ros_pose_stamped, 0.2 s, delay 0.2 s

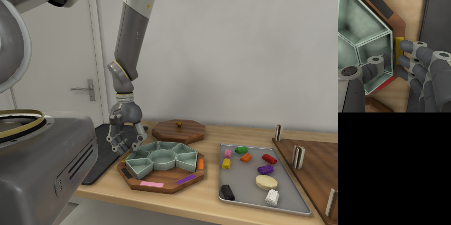R 484 -78 883, -1 0 -100, 28 96 0, 13, tips 0 -19 176, 30 17 178, 0 17 178, -30 17 178. Base. Camera -155 -222 1193, 96 -1 -27, -2 -100 -2
pose: {position: {x: 0.4836, y: -0.0782, z: 0.8833}, orientation: {x: -0.140, y: -0.990, z: 0.000, w: 0.004}}
gripper: {position: 0.0130}
thumb: {thumb_x: 0.0000, thumb_y: -0.0193, thumb_z: 0.1757}
index: {index_x: 0.0303, index_y: 0.0173, index_z: 0.1781}
middle: {middle_x: 0.0000, middle_y: 0.0170, middle_z: 0.1779}
ring: {ring_x: -0.0303, ring_y: 0.0171, ring_z: 0.1778}
base: {forward: 0.0000, left: 0.0000, turn_left: 0.000}

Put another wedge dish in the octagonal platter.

pose: {position: {x: 0.5167, y: 0.0041, z: 0.8994}, orientation: {x: -0.383, y: -0.924, z: -0.002, w: 0.004}}
gripper: {position: 0.0133}
thumb: {thumb_x: 0.0000, thumb_y: -0.0194, thumb_z: 0.1756}
index: {index_x: 0.0303, index_y: 0.0169, index_z: 0.1780}
middle: {middle_x: 0.0000, middle_y: 0.0170, middle_z: 0.1778}
ring: {ring_x: -0.0303, ring_y: 0.0170, ring_z: 0.1778}
base: {forward: 0.0000, left: 0.0000, turn_left: 0.001}
